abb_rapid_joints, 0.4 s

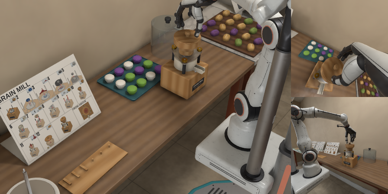R joints 31 -16 113 4 57 -45, 504 -175 332, 3 3 -100, 99 -16 3, 81, tips 21 15 176, 33 117 178, 8 118 177, -14 57 94, -31 55 84. Torso joints 456. Base. Camera -419 1211 1275, 50 -59 -63, -76 -65 1
MoveAbsJ [31.1,-16.2,112.7,4.3,57.5,-45.1], vmax, fine, tool0;
g_MoveTo 81.0;
Set_thumb [21.2,15.3,176.4];
Set_index [33.3,117.2,177.7];
Set_middle [8.4,117.8,177.4];
Set_ring [-13.9,57.0,93.5];
Set_little [-30.7,55.3,84.1];
Set_torso [455.8];
Set_base [0.0,0.0,0.0];

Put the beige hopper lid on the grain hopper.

MoveAbsJ [32.5,-22.1,111.9,1.0,65.8,-46.6], vmax, fine, tool0;
g_MoveTo 81.3;
Set_thumb [21.1,14.7,176.4];
Set_index [33.3,117.4,177.7];
Set_middle [8.4,118.0,177.7];
Set_ring [-14.0,57.1,93.7];
Set_little [-30.0,55.8,84.0];
Set_base [-0.1,0.1,0.0];
